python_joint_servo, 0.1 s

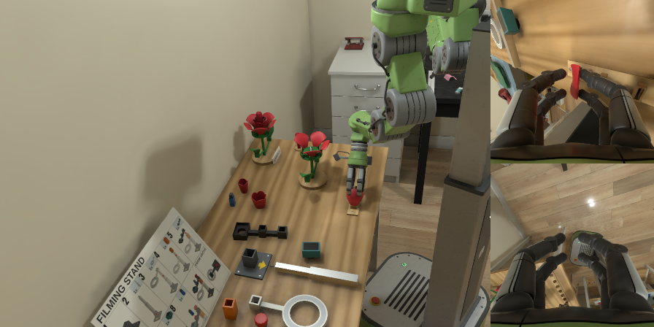R joints 56 -33 82 60 125 141 -121, 282 -497 262, 0 0 -100, -99 -17 0, 18, tips 18 -17 147, 18 17 147, -18 17 147, -18 -17 147. L joints -41 -37 69 35 119 128 -69, 236 145 64, -25 56 -79, 32 -72 -61, 18, tips 19 17 147, 18 -17 147, -18 -17 147, -18 17 147. Torso joints 842. Base. Camera -434 1219 1094, 63 -54 -56, -71 -69 -14
right.servo_j([0.975, -0.575, 1.436, 1.054, 2.176, 2.469, -2.110])
right.gripper.move(0.018)
right.move_thumb(0.018, -0.017, 0.147)
right.move_index(0.018, 0.017, 0.147)
right.move_middle(-0.018, 0.017, 0.147)
right.move_ring(-0.018, -0.017, 0.147)
left.servo_j([-0.722, -0.639, 1.212, 0.612, 2.078, 2.239, -1.208])
left.gripper.move(0.018)
left.move_thumb(0.019, 0.017, 0.147)
left.move_index(0.018, -0.017, 0.147)
left.move_middle(-0.018, -0.017, 0.147)
left.move_ring(-0.018, 0.017, 0.147)
torso.move(0.842)
base.move(0.000, 0.000, 0.000)

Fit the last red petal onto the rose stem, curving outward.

right.move_middle(-0.018, 0.017, 0.146)
left.servo_j([-0.707, -0.647, 1.179, 0.631, 2.098, 2.194, -1.187])
left.gripper.move(0.012)
left.move_thumb(0.018, 0.013, 0.147)
left.move_index(0.018, -0.013, 0.147)
left.move_middle(-0.018, -0.013, 0.147)
left.move_ring(-0.018, 0.013, 0.147)
